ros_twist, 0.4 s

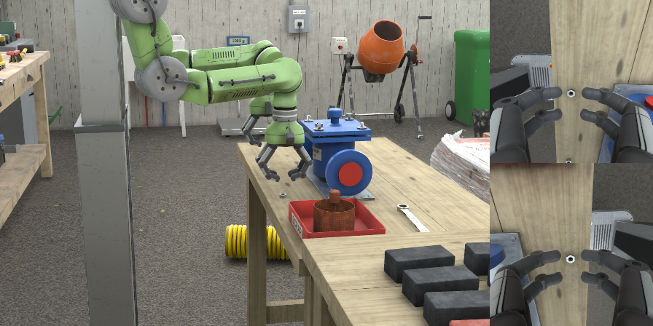R 314 -122 851, -1 0 -100, -100 1 1, 26, tips 18 -21 131, 18 21 131, -18 21 130, -18 -21 130. L 319 169 867, 0 0 -100, 100 0 0, 26, tips 18 21 130, 18 -20 130, -18 -21 130, -18 21 131. Base. Camera 1 -1634 1315, 14 95 -26, 99 -14 -1

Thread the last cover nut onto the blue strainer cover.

right_twist: {linear: {x: 0.000, y: -0.001, z: -0.040}, angular: {x: 0.00, y: 0.00, z: 0.00}}
right_gripper: {position: 0.026}
right_thumb: {thumb_x: 0.000, thumb_y: 0.000, thumb_z: 0.000}
right_index: {index_x: 0.000, index_y: 0.000, index_z: 0.000}
right_middle: {middle_x: 0.000, middle_y: 0.000, middle_z: 0.000}
right_ring: {ring_x: 0.000, ring_y: 0.000, ring_z: 0.000}
left_twist: {linear: {x: -0.001, y: 0.000, z: -0.074}, angular: {x: 0.00, y: 0.00, z: 0.00}}
left_gripper: {position: 0.025}
left_thumb: {thumb_x: 0.000, thumb_y: 0.000, thumb_z: 0.000}
left_index: {index_x: 0.000, index_y: 0.000, index_z: 0.000}
left_middle: {middle_x: 0.000, middle_y: 0.000, middle_z: 0.000}
left_ring: {ring_x: 0.000, ring_y: 0.000, ring_z: 0.000}
cmd_vel: {linear: {x: 0.000, y: 0.000}, angular: {z: 0.000}}
